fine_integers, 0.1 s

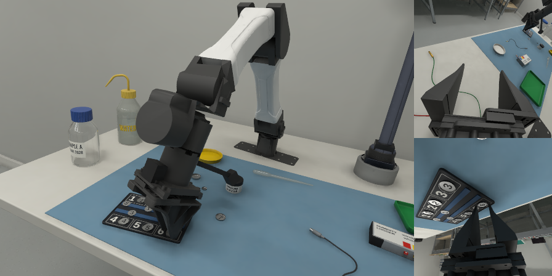R 523 -309 17, 41 -11 -91, 27 96 1, 24. L 312 372 105, 65 -64 -41, -62 -76 19, 75. Camera 801 -92 332, -80 -46 -37, -53 85 8
52292,-30896,1664,3706,26830,-736,2368,31156,37232,10538,21875,-6393,13011,7500

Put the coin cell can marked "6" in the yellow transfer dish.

52292,-30896,1664,3706,26830,-736,2065,31157,37233,10537,21875,-6393,13010,7500
